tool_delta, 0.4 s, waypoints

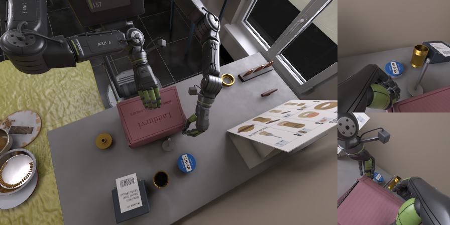R -33 565 295, 13 94 -32, 33 -35 -88, 83, tips 14 -5 124, 21 93 126, 4 93 125, -12 93 121, -28 93 108. L 103 648 181, -57 79 -22, -38 -2 93, 0, tips 15 -42 124, 21 -51 126, 4 -49 125, -12 -51 122, -28 -52 110. Base. Camera 721, 5 92 38, 100 -5 0

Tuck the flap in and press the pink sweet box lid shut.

R499504534513500500482t501511501i500497500m500497500r500495500l500497501 L500500501501500501500t500497499i500503499m500501500r500500500l500500500 B501500500
